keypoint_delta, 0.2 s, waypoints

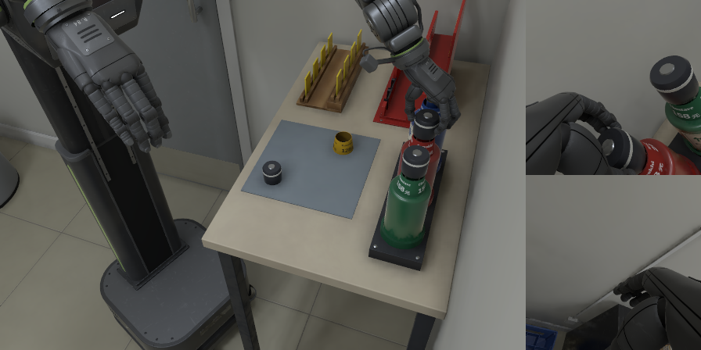R -174 333 424, 0 100 0, 72 0 -70, 81, tips 13 -10 103, 18 89 104, 3 90 105, -11 90 102, -24 88 86. L 241 592 673, 0 100 0, -79 0 61, 41, tips 11 -13 104, 20 -65 105, 4 -67 105, -9 -36 47, -18 -35 43. Base. Camera 823, -6 72 69, 100 9 0

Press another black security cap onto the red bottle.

R500500500500500500500500500 L499499500492501508510500494t501505500i500495500m500495500r500502504l500500502 B500500500
